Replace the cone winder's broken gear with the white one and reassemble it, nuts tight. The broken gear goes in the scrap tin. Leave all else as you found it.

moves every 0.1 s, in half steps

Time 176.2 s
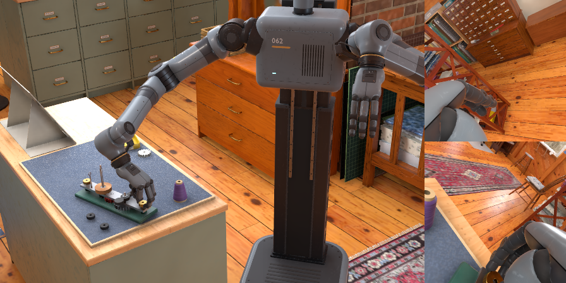C527 R435756651500600499580500441019t518529623i525564624m506566624r486543556e454687743 L587665591501600501529499596096t517513622i529394623m506393625r482393621e667663650

R500500500500540500500t500499500i500501500r500499500
R500502498500588500500t500498500i500502500m500502500
R500500502500604502500i500502500m500502500
R502500504498598500500t500499500m500501500e522518546
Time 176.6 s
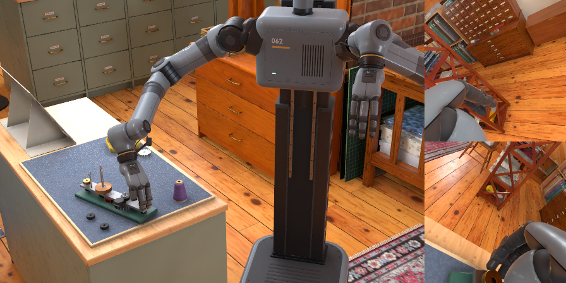C527 R435756651499600501541501409024t518527624i525567624m506568624r487542556e456687755 L587665591501600501529499596096t517513622i529394623m506393625r482393621e667663650

R504498502496594500500
R506500500498594500500m500499500e551564514
R504500500498594502500t500499500r500500501
R504502500498600502500
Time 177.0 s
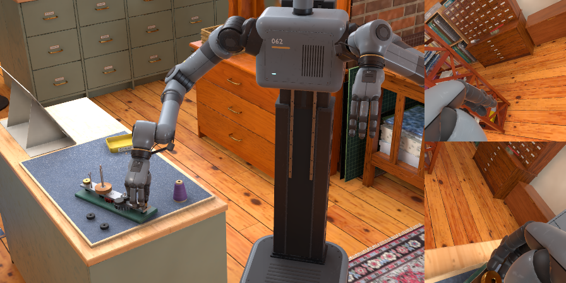C527 R435756651500600499464500407025t518526624i525567624m506567624r487542557e467698764 L587665591501600501529499596096t517513622i529394623m506393625r482393621e667663650

R502500500500610502500r500500502
R502500500500616502500t499499500i500501500m500501500r500499504
R504502498500618502500r500499505
R504502498502618502500
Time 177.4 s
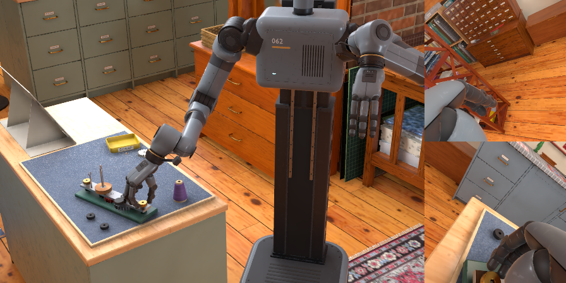C527 R435757651501600498405500468027t517525624i525568624m506568624r487541561e487715752 L587665591501600501529499596096t517513622i529394623m506393625r482393621e667663650

R502502500502618502500e543524362
R502502500502616500500
R504500500502614500500
R506500502504578500500
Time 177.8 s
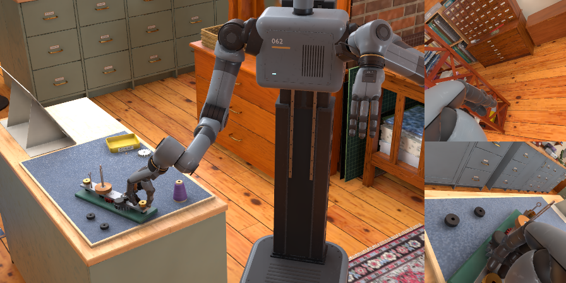C527 R435757651500600498413501549027t517524624i525568624m506568624r487541562e496719726 L587665591501600501529499596096t517513622i529394623m506393625r482393621e667663650

R506500502504530500500
Rr500500502
R504500504r500499503
Rr500499503
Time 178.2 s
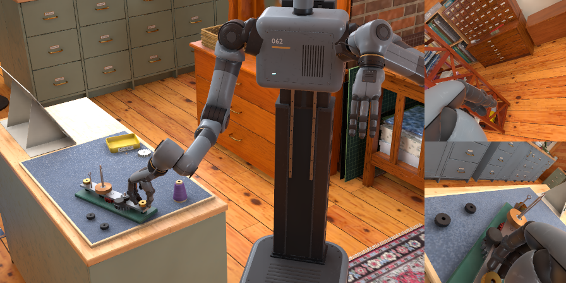C527 R435757651500600499417501555027t517525624i525568624m506568624r487540565e497718722 L587665591501600501529499596096t517513622i529394623m506393625r482393621e667663650

Ri500501501r500500502
Rt500505500i500498501m500497501r500500502
Ri500496501m500496501
Rt500501500i500499500m500501500
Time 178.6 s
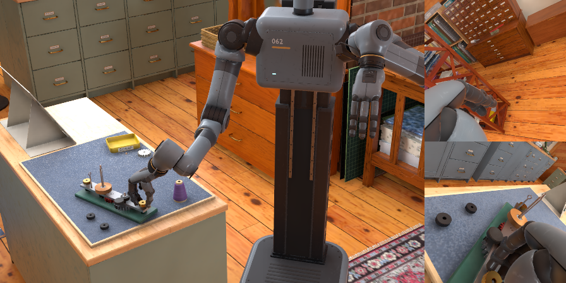C527 R435757651500600499416501555022t517528624i525566625m506566625r487540567e497718722 L587665591501600501529499596096t517513622i529394623m506393625r482393621e667663650

Rt500505499i500497499m500499499r500500499
Rt501510497i500496498m500496498r500500497
Rt501514496i499493498m500494498
R500500502500482502500r500500497
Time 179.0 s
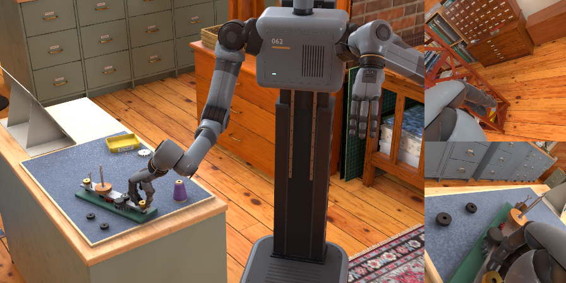C527 R435757651500600499415500553019t517530623i525565624m506566624r487540564e497718722 L587665591501600501529499596096t517513622i529394623m506393625r482393621e667663650

R500502504500436502500m500495498r500500497e476502548
R500502506498400500500r500500497
R500502506498386498500r500500497
R498502504500384500500r500500497e443478593
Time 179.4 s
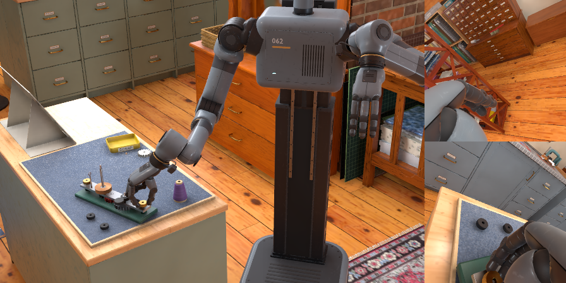C527 R435757651500600500402500482019t517530623i525565624m506565624r487540561e492718741 L588665591501600501529499596096t517513622i529394623m506393625r482393621e667663650

R498502504500382500500
R500502504498382500500m500496499r500501497
R500502504498384498500
R498502504498388498500e394412525
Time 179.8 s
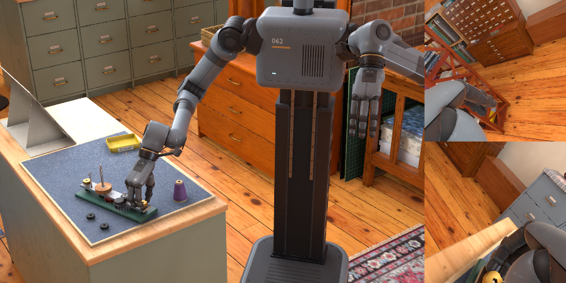C527 R436757651499600500442500418019t517529623i525564624m506565624r487541558e477707761 L587665591501600501529499596096t517513622i529394623m506393625r482393621e667663650

R498502504498396498500r500501499
R498502504498404498500e407412469
R498502504500408498500
R496502502500408498500e450462426
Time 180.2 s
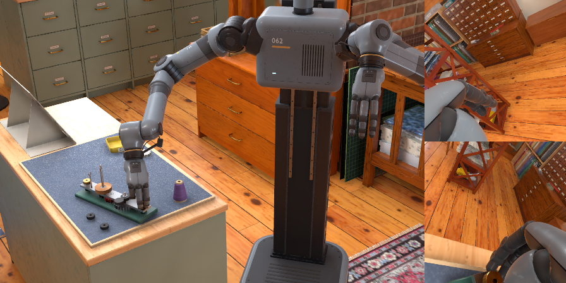C527 R436756651499600500522500402019t517530623i525565624m506565624r487542557e458687761 L587665591501600501529499596096t517513622i529394623m506393625r482393621e667663650

R498502502500404498500
R498500502500394498500
R500500500500404498500
R502500500500446498500
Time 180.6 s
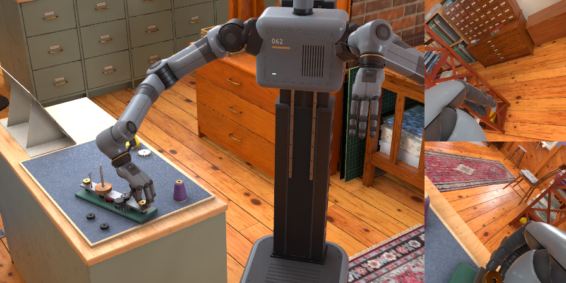C527 R435756651499600499579500439019t518529623i525565624m506564624r487542557e453685745 L587665591501600501529499596096t517513622i529394623m506393625r482393621e667664650

R502500500500484498500t500507498i500497499m500498499r500501500
R502500502t499501500i500499500m500499500r500501500
R502500502500518500500t500499500i500501500m500501500r500499500
R502502502500564502500t500499500i500502500m500502500r500499500
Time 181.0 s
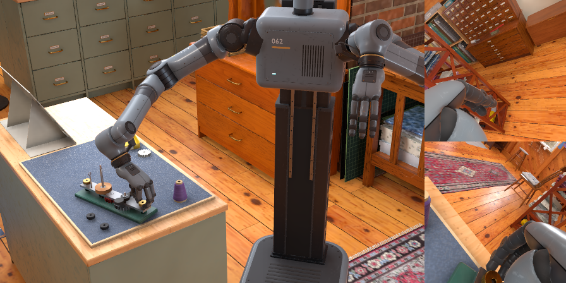C527 R435756651500600499577500437021t518528623i525565624m506565624r486542557e453686744 L587665591501600501529499596096t517513622i529394623m506393625r482393621e667663650

R502502502500598502500t500499500i500502500m500503500
R504502504498602500500m500502500e526524554
R504498504498596500500e539546539
R504500502498594500500
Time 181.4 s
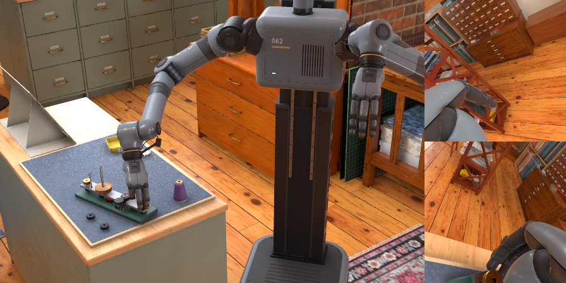C527 R435756651500600500516500401024t518527623i525567624m506567624r487542557e458689760 L587665591501600501529499596096t517513622i529394623m506393625r482393621e667663650

R504500500498594500500e562578503
R504500500498596502500t500499500i500501500r500499503
R504502500500606502500
R502500500500614502500
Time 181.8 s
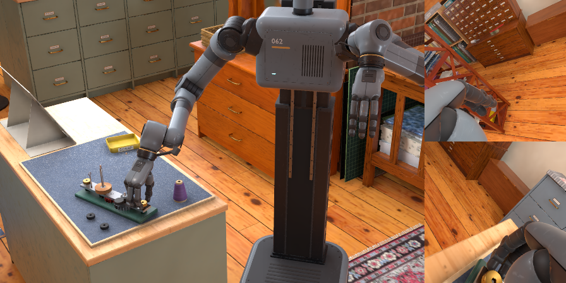C527 R435756651501600499436500423025t518526623i525568624m506567624r487541559e475706762 L587665591501600501529499596096t517513622i529394623m506393625r482393621e667663650

R502500500500618502500m500501500r500500503
R502502500500618502500t499500500r500500504
R504502498502618502500e552532367
R502502500502616502500i500496500m500497501r500500505
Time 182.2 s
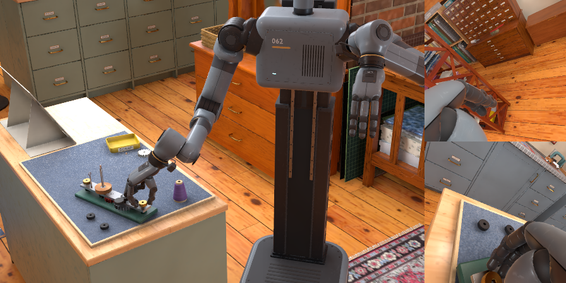C527 R435757651501600498400501501026t517525623i525568624m506568624r487540563e492718743 L587665591501600501529499596096t517513622i529394623m506393625r482393621e667663650

R502500500502618502500
R506500502504598500500m500496500
R506500500504552500500t501504500i500501500m500501500
Rt501509498i500498499m500498498r500500498
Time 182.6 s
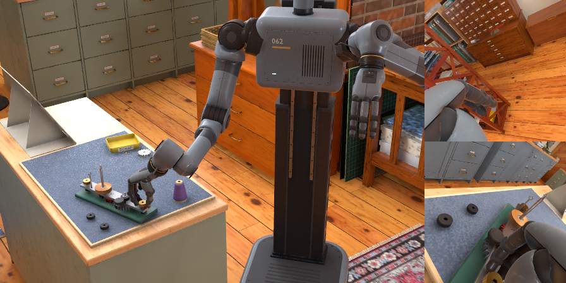C527 R435757651500600499416501554023t517526623i525565625m506566625r487540566e498718722 L587665590501600501529499596096t517513622i529394623m506393625r482393621e667663650

Rt501513497i500495499m500495498r500500497
R504500504500482500500t501509498i500497499m500496499
R502500504500438500500i500497499r500500497e476504546
R502500504500400500500r500500497
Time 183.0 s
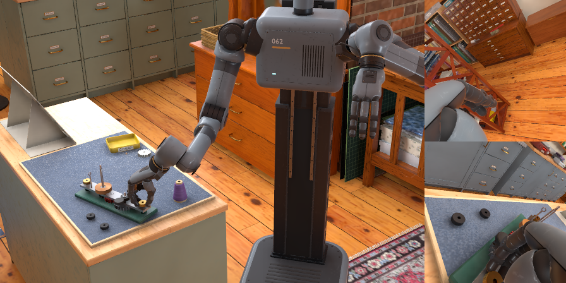C527 R435757651500600499403500526020t517529623i525565624m506566624r487541563e496719728 L588665590501600501529499596096t517513622i529394623m506393625r482393621e667663650

R502500506500386500500t500508498i500496499m500496498
R500502506498384500500t500509498m500495498r500500497e445478593
R500502504498382500500t500510497i500495499
R500500504498382500500t500511497r500501497
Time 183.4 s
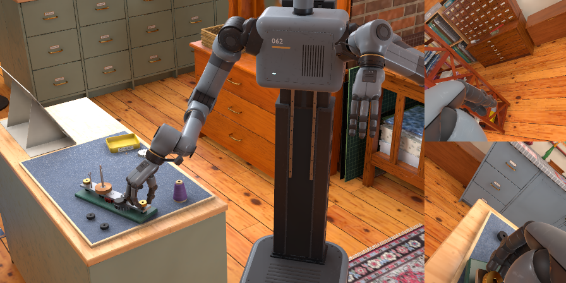C527 R436757651500600500419500441019t517529623i525565624m506565624r487541559e486715753 L587665591501600501529499596096t517513622i529394623m506393625r482393621e667663650

R500500504498384498500e406430550
R498500504498388498500r500501498
R498502504498396498500
R498500502498404498500
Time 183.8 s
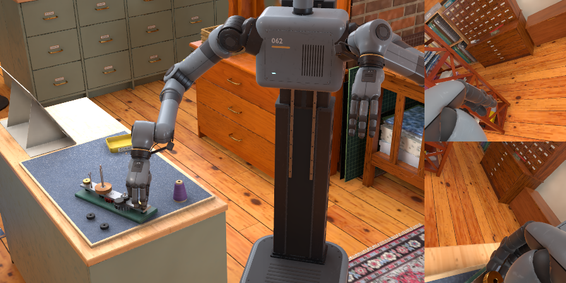C527 R436756651499600500488500401019t517529623i525564624m506565624r487542557e466697764 L587665591501600501529499596096t517513622i529394623m506393625r482393621e667663650

R496502504500408500500r500501499e429434445
R496502502500410500500
R498500502500404498500
R498500502500394498500
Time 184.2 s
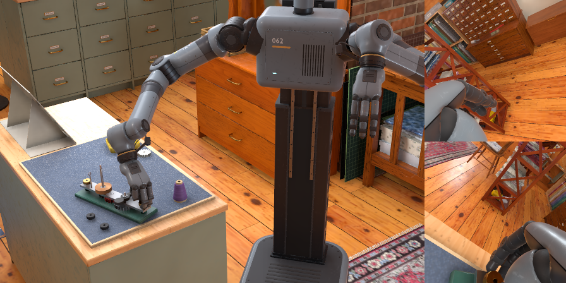C527 R436756651498600500556501417019t517529623i525564624m506565624r486543556e454685754 L588665591501600501529499596096t517513622i529394623m506393625r482393621e667663650

R498500500500404496500
R500498500500446496500
Rt500506498i500497499m500497499
R502500500t499501500i500499500m500499500
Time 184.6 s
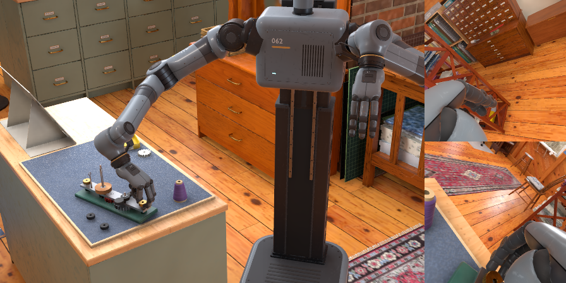C527 R435756651500600499581500441019t518529623i525565624m506565624r486543556e453685743 L587665591501600501529499596096t517513622i529394623m506393625r482393621e667663650

R502500500500518500500t500499500i500501500m500501500
R500502500500564502500t500499500i500502500m500502500
R500502502500598502500t500499500i500502500m500503500
R504500504498602500500m500501500e527528556
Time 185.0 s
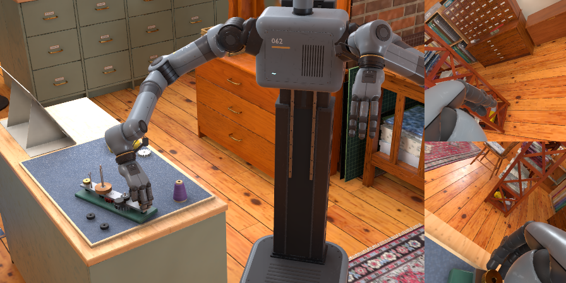C527 R435756651499600501542501409024t517526623i525567624m506567624r486543556e454685753 L587665591501600501529499596096t517513622i529394623m506393625r482393621e667663650

R504498504498596500500e541550541
R504500502498596500500
R504500498498596500500r500500501e566580503
R504500500498600502500
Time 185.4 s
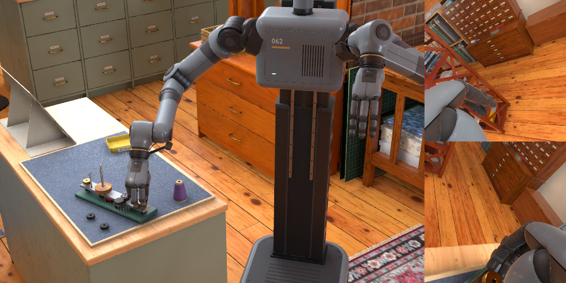C527 R436756651501600500471500404024t518526623i525567624m506567624r486543557e465696763 L587665591501600501529499596096t517513622i529394623m506393625r482393621e667663650

R502500500500608502500
R502500500500616502500
R504500500500618502500
R504502500500618502500
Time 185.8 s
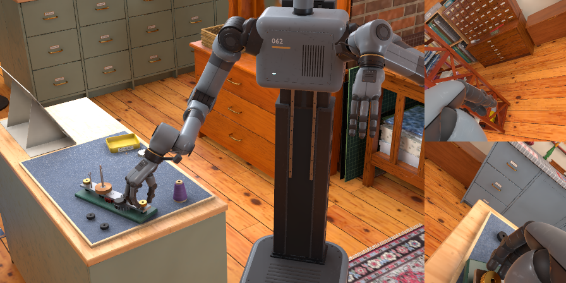C527 R435756651501600498408500460024t518526623i525567624m506567624r486543557e486715753 L587665591501600501529499596096t517513622i529394623m506393625r482393621e667663650

R502502498502618502500e549530366
R502502500504616502500
R502502500504616502500e522492354
R504500500502596502500
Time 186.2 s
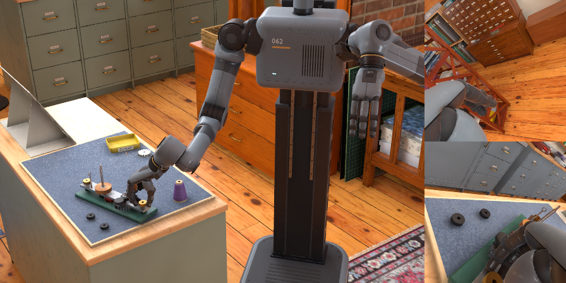C527 R435757651500600498410501544025t517526623i525567624m506567624r486543557e496719729 L587665591501600501529499596096t517513622i529394623m506393625r482393621e667663650

R506498502502548502500
R506500504502514500500m500501500r500499501e489488463
hold
hold
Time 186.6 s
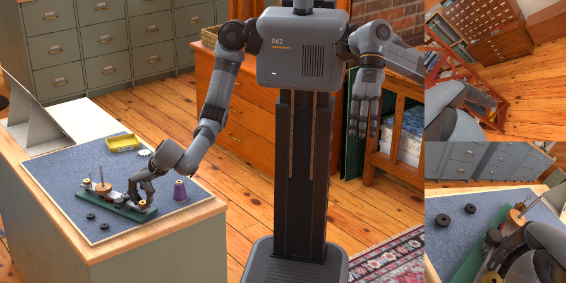C527 R435757651499600499417500555025t518526623i525567624m506568624r487542558e496718723 L587665591501600501529499596096t517513622i529394623m506393625r482393621e667663650

Rt500499500i500501500r500499503
Rt499503500i500497500m500497501r500498509
Rr500499508
Rt499500500i500501500m500501500
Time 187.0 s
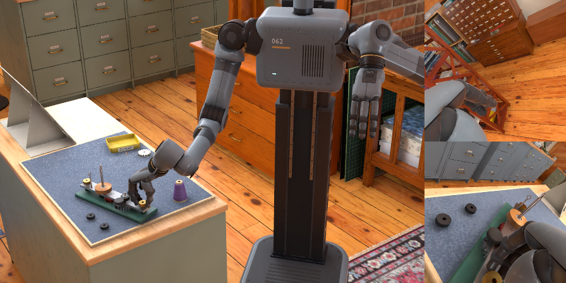C527 R435757651500600499417500555022t517528624i525566625m506566625r487540566e496718722 L587665591501600501529499596096t517513622i529394623m506393625r482393621e667663650

Rt500503499i500500499m500500499r500500501
Rt501508498i500497499m500498498r500500497
Rt501512497i500495499m500495498
R500502502500478500500r500500497
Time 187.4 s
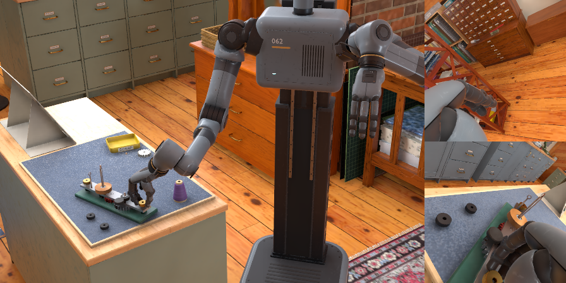C527 R435757651500600499415500553020t517530623i525566624m506567624r487540564e496718722 L587665591501600501529499596096t517513622i529394623m506393625r482393621e667663650

R500502504500430500500i500495499m500495499r500500497
R500502506500396500500i500495499r500500497
R500502506500386500500t501510498e453488596
R500502506500384500500t500510497r500500497
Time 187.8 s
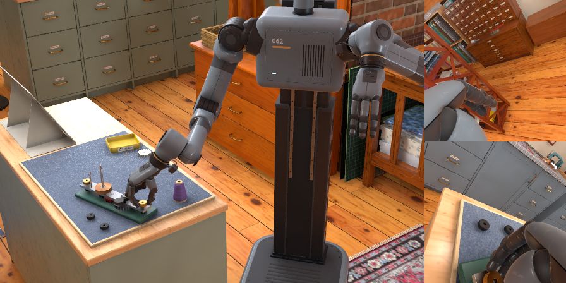C527 R436757651500600500402500479019t518530623i525565624m506566624r487540561e491718742 L588665591501600501529499596096t517513622i529394623m506393625r482393621e667663650

R498502506498384498500
R498502506498384498500e419446567
R498502504498384500500r500501498
R498502504498388498500
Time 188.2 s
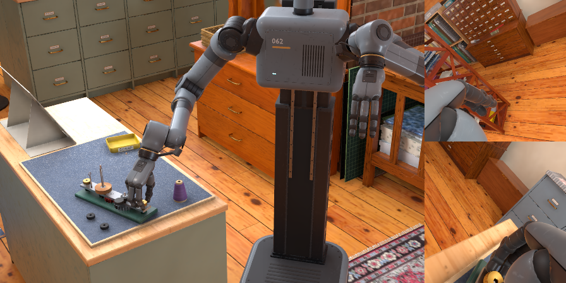C527 R436756651499600500445500417019t518530623i525564624m506566624r487541558e475706761 L588665591501600501529499596096t517513622i529394623m506393625r482393621e667664650

R496502504498398498500
R496502504498404498500r500501499
R496502504500410498500e433434443
R494502502500412498500
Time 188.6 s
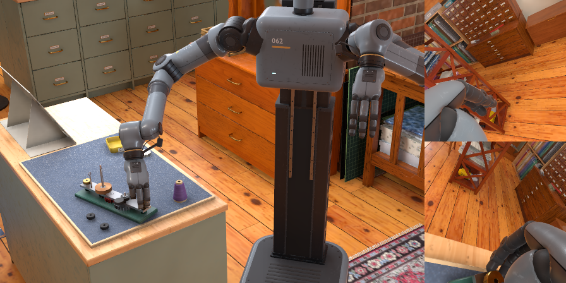C527 R436756651499600500523500403019t518530623i525564624m506566624r487542557e457686761 L587665591501600501529499596096t517513622i529394623m506393625r482393621e667663650

R496500502500406498500
R496500500500396498500
R498500500500404498500
R500498498498446498500
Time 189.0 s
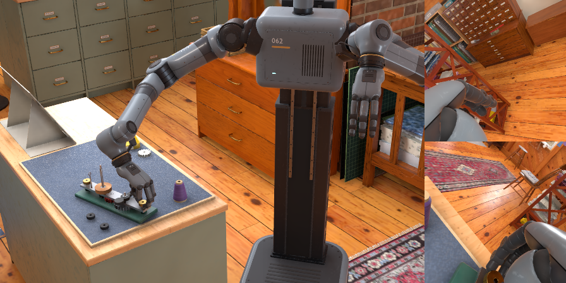C527 R435756651499600499577500436019t518530623i525564624m506566624r487542557e453685745 L587665591501600501529499596096t517513622i529394623m506393625r482393621e667663650

R502500498500484498500t499506499i500498500m500497499
R502500500t499501500i500499500m500499500
R502500500500520500500t500499500i500501500m500501500
R500502500500566500500t500499500i500502500m500502500
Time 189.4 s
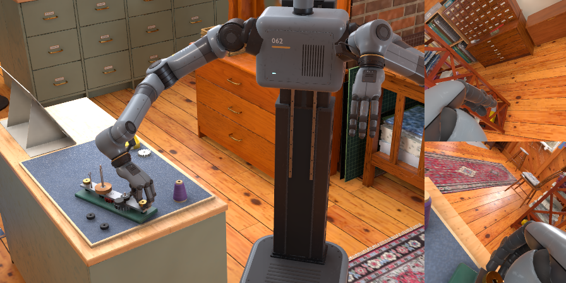C527 R435756651499600500573500431022t518527623i525565624m506566624r487542557e453685744 L587665591501600501529499596096t517513622i529394623m506393625r482393621e667663650

R500502502500598500500
R502500504500600500500e522522552
R504498502498594500500e535544539
R504500500498592502500t500501499
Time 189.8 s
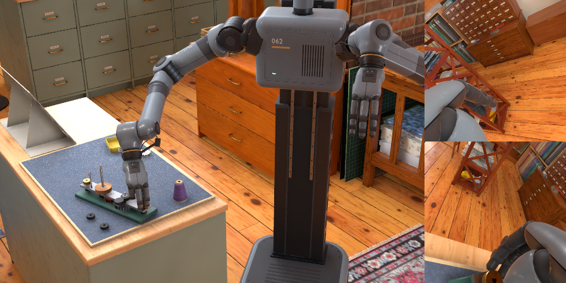C527 R436756651500600500509500400024t518527623i525567624m506568624r487542557e457687760 L587665591501600501529499596096t517513622i529394623m506393625r482393621e667663650

R504500500498592502500e561576505
R504500500498596502500
R502500500500606502500t500502500
R502502500500614502500
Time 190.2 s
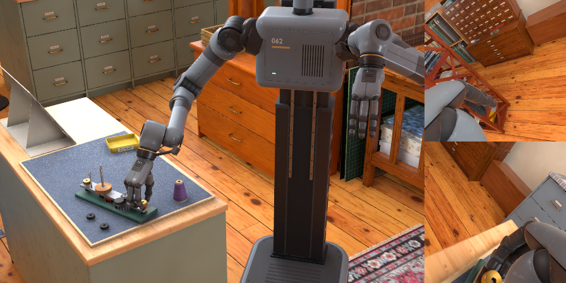C527 R435756651501600500438500422024t518527623i525567624m506568624r487542557e474704762 L587665591501600501529499596096t517513622i529394623m506393625r482393621e667663650

R502500500500616502500
R502502500500616502500t501503500
R502502498502618502500e552536369
R502500498502618502500t500499500i500497500m500497500r500498510
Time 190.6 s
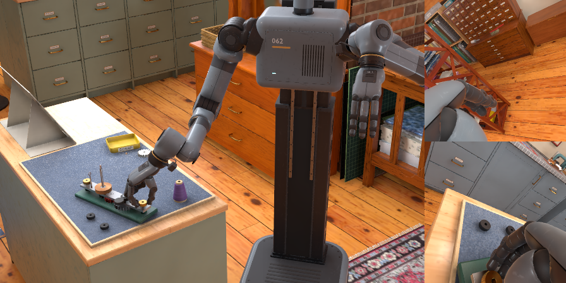C527 R435757651501600498400501498024t518527623i525567624m506568624r487542557e490718744 L588665591501600501529499596096t517513622i529394623m506393625r482393621e667663650

R502500500502618502500t499502500i500499500m500499500
R504500500504602502500t500507498i500498499m500498499r500499506
R504500500504558500500t501513497i500496499m500497499r500501498
R504500502502518500500m500496499r500500497
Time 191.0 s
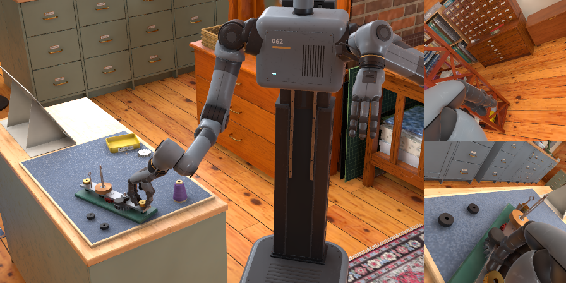C527 R435757651500600499416501554020t517530623i525565624m506567624r487541563e497718723 L587665590501600501529499596096t517513622i529394623m506393625r482393621e667663651

R502500506i500495499m500494498r500500497
R502500506502486500500r500500497e483494493
R500500504500444500500
R500500504500404500500t500510498i500495499r500500497
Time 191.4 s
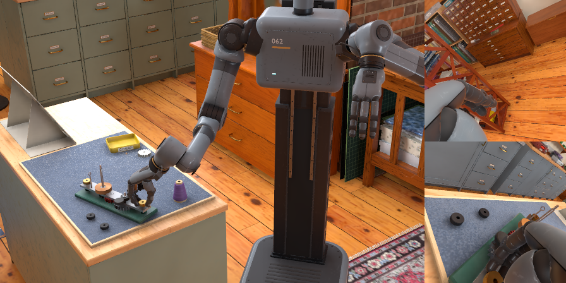C527 R435757651500600499404500528019t518529623i525564624m506565623r487541560e495718728 L587665590501600501529499596096t517513622i529394623m506393625r482393621e667663650

R502500506500386500500r500501497e455492596
R502500506498382500500
R500502504498382500500
R500502504498382500500r500501499e421448568
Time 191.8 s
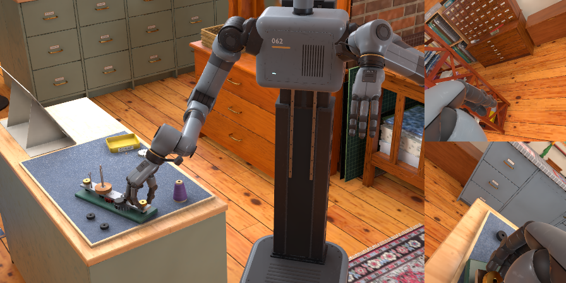C527 R436756651500600500418500443019t518529623i525564624m506565623r487542557e486715752 L587665591501600501529499596096t517513622i529394623m506393625r482393621e667663650

R500502504498384498500
R500502504498386498500
R498502504498396498500
R498502504498404498500
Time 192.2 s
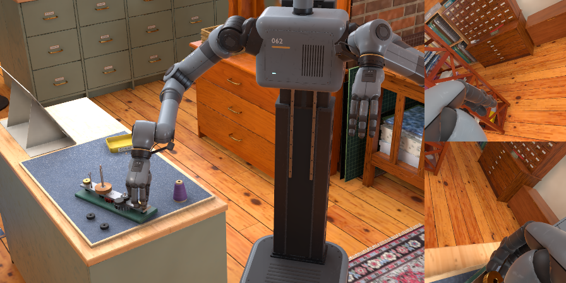C527 R436756651500600500486500401019t517529623i525564624m506565623r486542557e466696764 L587665591501600501529499596096t517513622i529394623m506393625r482393621e667663650

R498502504500408500500e428430448
R496502502500410500500
R496500502500408498500
R498500502500398498500
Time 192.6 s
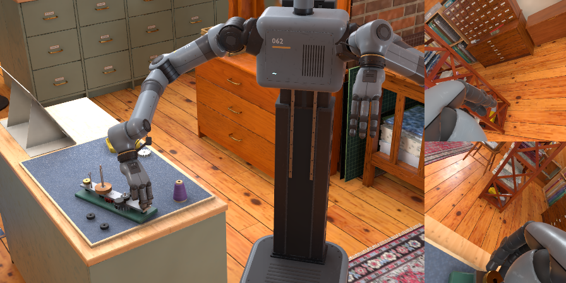C527 R435756651498600500552501415019t518530623i525564624m506565623r486542557e454684755 L588665591501600501529499596096t517513622i529394623m506393625r482393621e667663650

R500500500498398496500
R500500500498436496500
R502500500500478498500t499507498i500496499m500498500
Rt499502500i500499500m500499500
